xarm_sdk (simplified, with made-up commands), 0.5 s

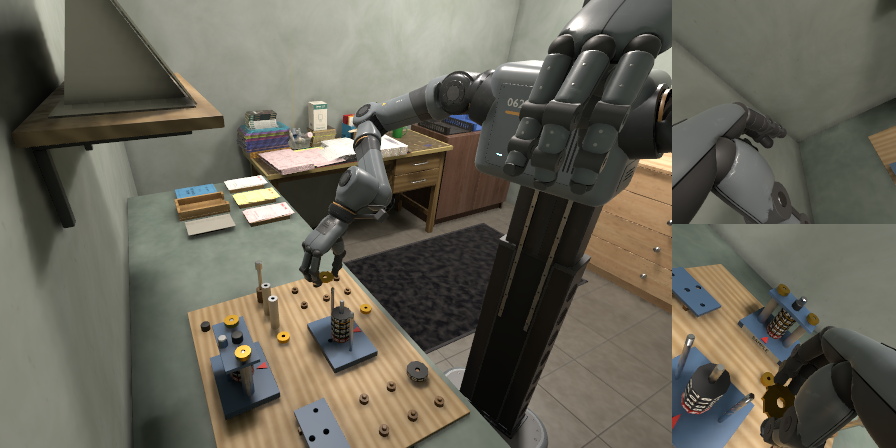R 487 -253 162, 1 1 -100, 100 -4 1, 35, tips 17 18 124, 26 70 125, 6 70 125, -14 43 56. L 579 180 586, 0 0 -100, -100 -1 0, 96, tips 17 13 122, 29 -106 123, 6 -107 125, -18 -107 121. Base. Camera 917 281 674, -57 -66 -48, -76 65 1
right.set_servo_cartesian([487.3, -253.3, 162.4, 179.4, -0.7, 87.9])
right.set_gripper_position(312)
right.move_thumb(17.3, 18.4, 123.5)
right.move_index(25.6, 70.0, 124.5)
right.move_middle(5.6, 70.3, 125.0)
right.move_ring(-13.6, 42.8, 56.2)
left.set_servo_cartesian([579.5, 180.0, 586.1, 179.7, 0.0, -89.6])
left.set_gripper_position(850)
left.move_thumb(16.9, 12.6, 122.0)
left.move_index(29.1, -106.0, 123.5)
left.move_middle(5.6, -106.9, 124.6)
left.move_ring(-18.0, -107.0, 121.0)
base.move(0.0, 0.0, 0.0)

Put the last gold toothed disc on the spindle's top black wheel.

right.set_servo_cartesian([493.9, -181.6, 167.9, 179.5, -0.8, 88.0])
right.set_gripper_position(181)
right.move_thumb(18.2, 30.9, 121.5)
right.move_index(25.7, 64.9, 123.5)
right.move_middle(5.6, 62.5, 122.9)
right.move_ring(-13.4, 42.3, 56.7)
left.set_servo_cartesian([579.5, 180.3, 586.1, 179.7, 0.0, -89.6])
